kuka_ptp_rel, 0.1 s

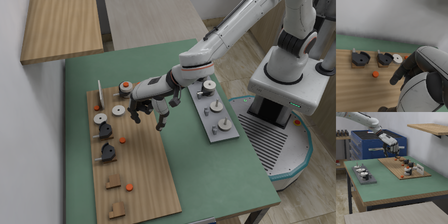R joints 17 25 88 -55 58 71, 694 -285 104, 13 3 -99, 18 -98 0, 35, tips 21 27 177, 22 106 178, 9 62 105, -14 57 94, -30 55 85. Torso joints 384. Base. Camera 1125 85 827, -53 -36 -77, -55 84 -1

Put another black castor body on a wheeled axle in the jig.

PTP_REL {A1 0.30, A2 3.76, A3 -5.67, A4 0.22, A5 1.94, A6 -0.61}
GRIP(35.3)
